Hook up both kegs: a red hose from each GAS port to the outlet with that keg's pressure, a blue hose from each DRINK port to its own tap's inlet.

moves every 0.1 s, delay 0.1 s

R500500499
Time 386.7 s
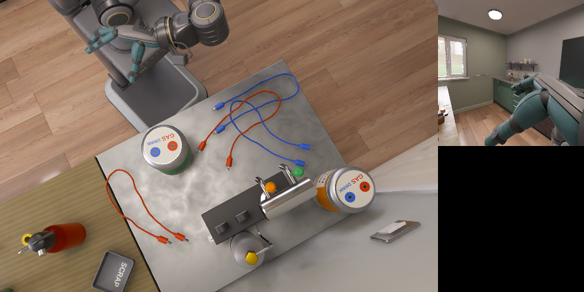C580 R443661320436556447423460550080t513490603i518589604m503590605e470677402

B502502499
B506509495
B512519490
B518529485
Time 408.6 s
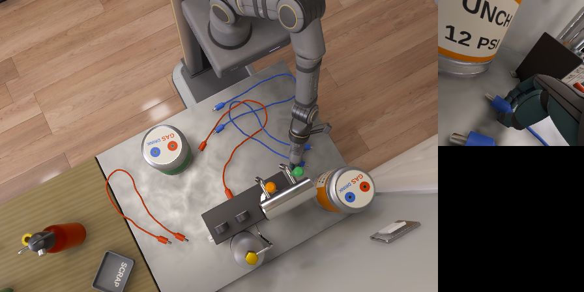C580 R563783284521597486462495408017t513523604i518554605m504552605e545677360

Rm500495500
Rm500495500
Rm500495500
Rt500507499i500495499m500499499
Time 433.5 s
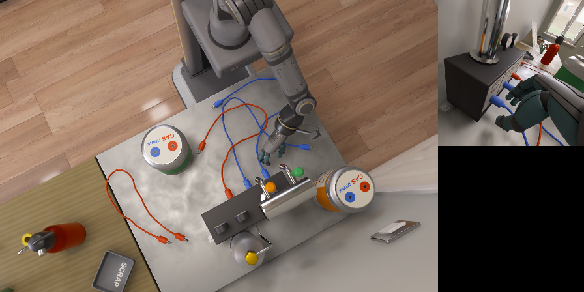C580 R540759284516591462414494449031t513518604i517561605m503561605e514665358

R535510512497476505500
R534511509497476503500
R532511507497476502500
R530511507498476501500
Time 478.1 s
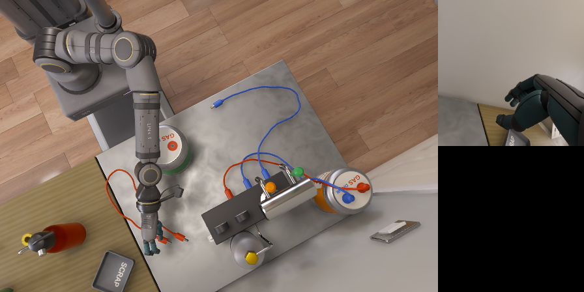C580 R454746222512583446478449417026t513520604i518558605m503559605e443695343

R511527500519509488500
R510528501520508489500
R509528502522506489500
R508529503522505490500
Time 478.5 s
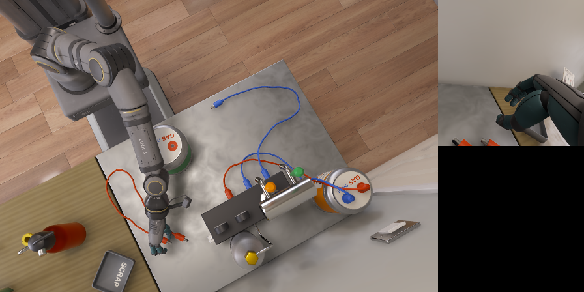C580 R457755221518590460463468413026t513520604i518558605m504559605e433686329

R506529503522503490500
R505530503521502491500
R503532502516501493500
R502532501510501495500
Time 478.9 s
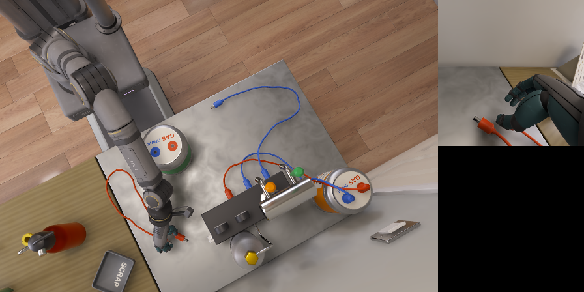C580 R461766223528595484455498410026t513520604i518558605m504559605e424686316

R501524501
R500513501
hold
hold
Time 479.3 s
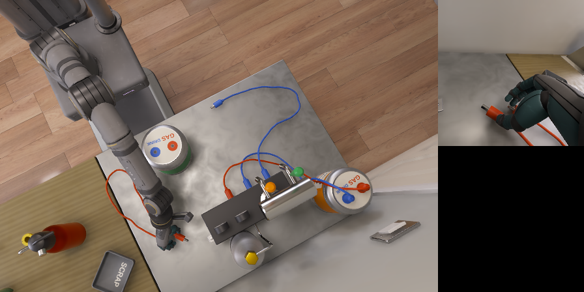C580 R462774224532594492455508411026t513520604i518558605m504559605e422690312

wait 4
R500499500
hold
hold
R500506500499499499500
R500512500499499498500
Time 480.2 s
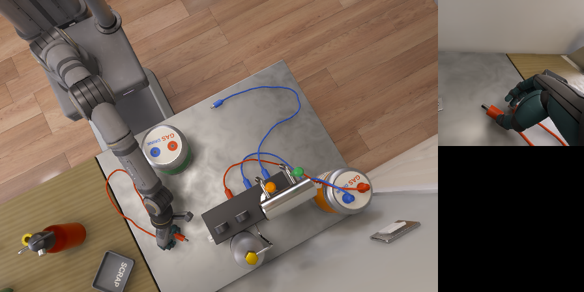C580 R461774224532594492455507411026t513520604i518558605m504559605e422690312

R500518500498499497500
R499518500498499497500t500502500i500498500m500497500
R499516500t500504500i500496500m500495500
R499513500i500495500
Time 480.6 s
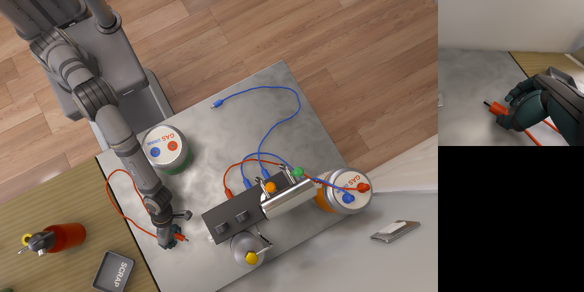C580 R462780224535593490456507410024t513521604i518557605m504557605e424692312

R500508500t500504500i500495500m500495500
R499505500t500503500i500495500m500495500
Rt500503500i500495500m500495500
R499502500t500501500i500498500m499500500
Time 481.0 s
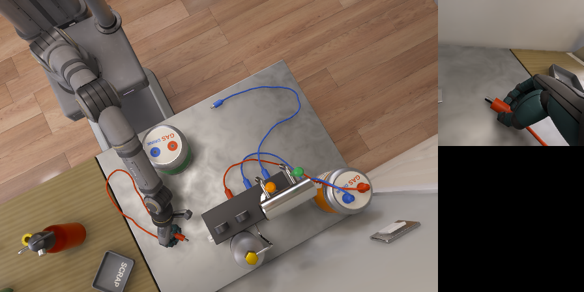C580 R462782224535593490457506410015t513524604i518552606m504552605e425694311

Rt500508498i500495498m500499499
Rt501515495i499491496m500497498
Rt501517494i499490496m500496498
Rt501517494i499489496m500495498
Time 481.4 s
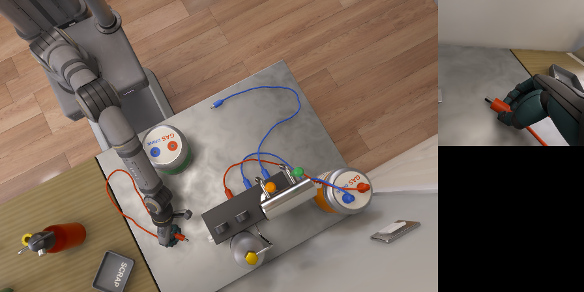C580 R462782224535593489457506410013t513525604i518551605m504551605e425694311

Rt501516495
Ri500488496
hold
hold
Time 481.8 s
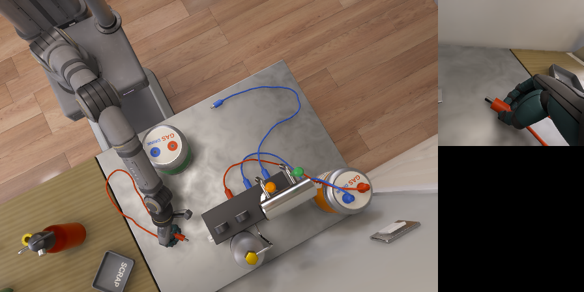C580 R462782224535593489457506410012t513526604i517551605m504550605e425694311

R499490500
R500478502501501500500
R502464510503505500500t501513496i499490497m500496499
R504458520505510500500t501511497i499492497m500497499
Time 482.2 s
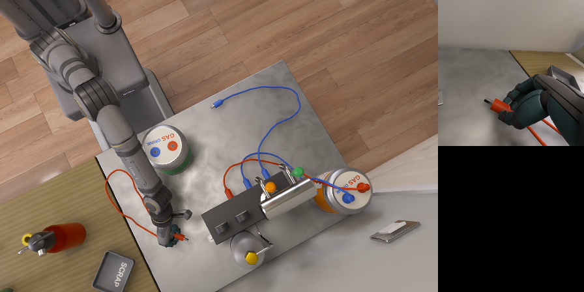C580 R462779224535593490456507410012t512526604i518551605m504551605e424693312

R507462531507515500500e498472520
R509469538509518500500t502513496i499491496m500496498
R510477543509520500500t503515495i499490496
R512481545509520500500t503517494i499489496m500495498
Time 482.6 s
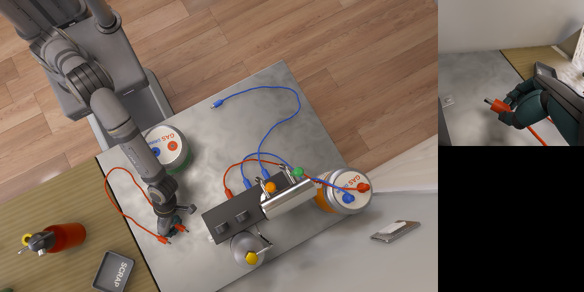C580 R464768232534594491444513418012t512526604i518551605m503551605e423684318

R513485545509520500500
R516487544508521500500
R522491541506521498500t502516495
R529497536503521496500
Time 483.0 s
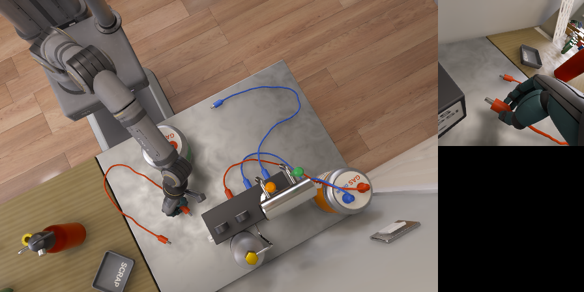C580 R469762249533594492425521437012t512526604i517551605m503551605e425679325

R535507525499519494500
R538517513496516493500t502510497i500492498m501497499
R532524505496510494500
R522526501
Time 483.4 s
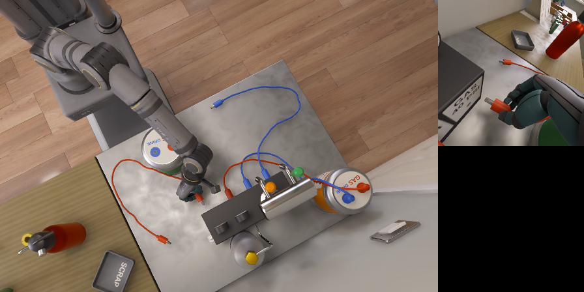C580 R479763256536592485415525453012t512526604i517551605m503551605e431684328

R510519500499502498500i500491497m500496498
hold
R500503499
hold
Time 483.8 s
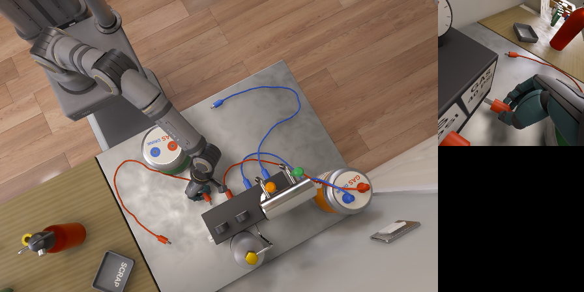C580 R485770257538591481414527456012t512526604i518551605m504551605e435690328

hold
hold
R499499500499502500500
R500497499498506499500
R500497498498507499500
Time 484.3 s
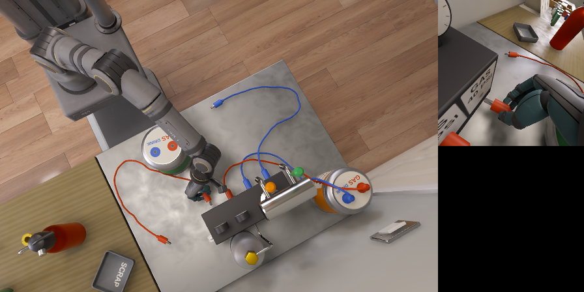C580 R485770257538591480414527457012t512526604i518551605m504551605e435691328

R502498496
R502499494
R502499493
R502499493
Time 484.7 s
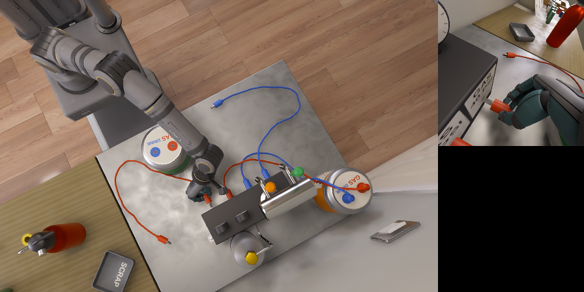C580 R486770255537590477412527461012t512526604i518551605m504551605e436692327

R503499493
R503500493
hold
Rt504513496i499491496
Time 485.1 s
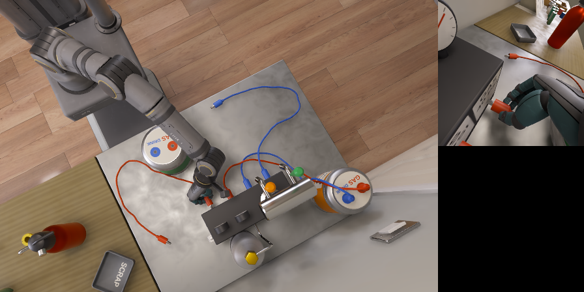C580 R486770253537590477412527462012t512526604i518551605m504551605e436695326

Rt504514495i499490496m500495498
Rt505516495i500489496
Ri500489496
hold
R501499497t506524490i499483493m501491496
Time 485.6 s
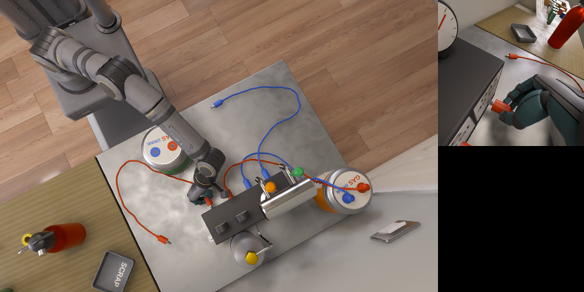C580 R487770253537590477412527462012t512526604i518551605m503551605e436695326

R502499495t507535481i499475487m501487494
R504499493t508535480
R505499492t508535480i499475487m501485493
R505500492t507533482i499476488m501485493
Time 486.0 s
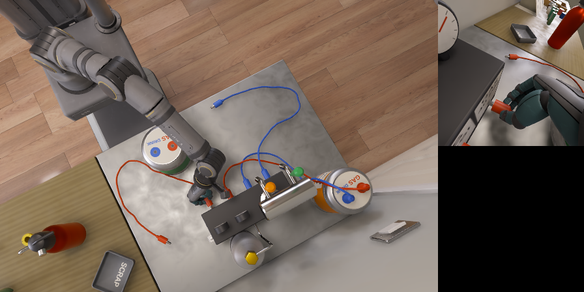C580 R487769252537590477412527462009t512528603i517550605m503551605e437696325

R505499492499500499500t507528486i499479490m500487493
R506500491t507525489i499481492m500488494
R508500490
R508500490t505525488i497483492m501489495
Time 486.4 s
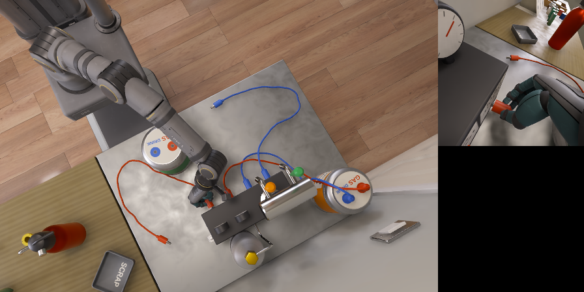C580 R487769251537590477411526462009t511529603i519550605m503552605e437698324

R508500490t505525489i494486494
Rt506523490i493489495m501489496
hold
Rt508522491i495487494
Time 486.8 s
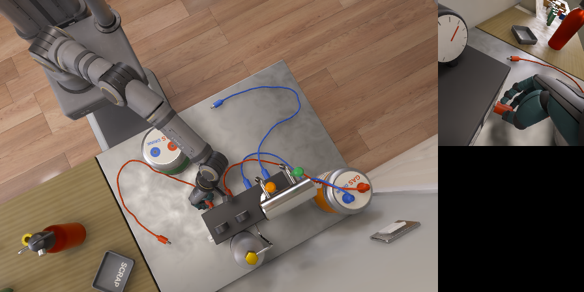C580 R488769250536590477411526463009t507529603i522547604m502555606e437701323

hold
Rt509518494i498488495m500489496
Rt507512497i500492497m500493497
R503502498t503504499i500497499m500498499
R503502498t500500499i500501500m501500500
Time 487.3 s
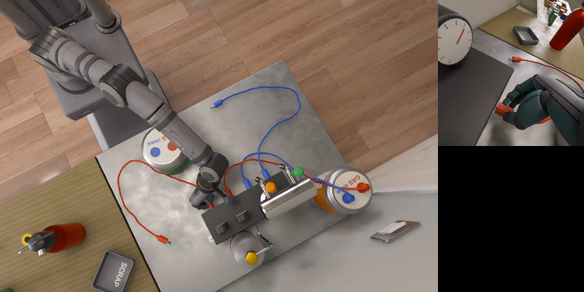C580 R488769249537590476411526462009t505529603i518548605m503554606e437701322

R502502500t500499500i500502500m501501500
R501502501t501499500i500502500m501502500
R500502502t501498500i500503500
R499502503t502494500i500507500m500505499
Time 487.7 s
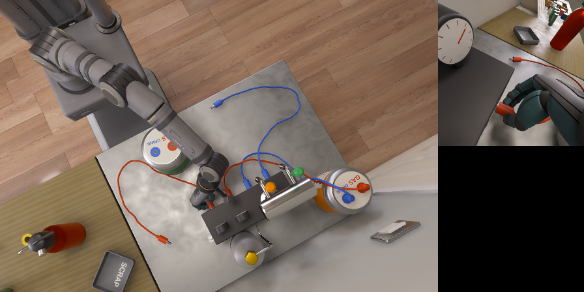C580 R489769249537590476412527462013t504527603i518550605m504556607e437700323

R498502504t505491501i500511501m500507499
R497502505t506493502i499512501m500504499
Ri499506501m500501500
Rt503499501i500501500m500498500
